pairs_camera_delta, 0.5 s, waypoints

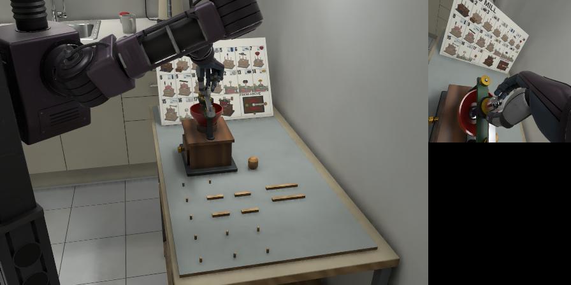R -21 -150 1192, 0 90 44, 41 -40 82, 33, tips 13 16 104, 20 61 105, 5 62 105, -8 34 52, -18 33 47. Base. Camera 656, 0 -89 -46

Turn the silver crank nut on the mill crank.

position x=-2 y=-2 z=+1 rotation rx=+0.7 ry=-44.0 rz=-22.2 grip=-2 thumb thumb_x=+0 thumb_y=+1 thumb_z=+0 index index_x=+0 index_y=+0 index_z=+0 middle middle_x=+0 middle_y=-1 middle_z=+0 ring ring_x=+0 ring_y=+0 ring_z=+3 little little_x=+0 little_y=-1 little_z=+3
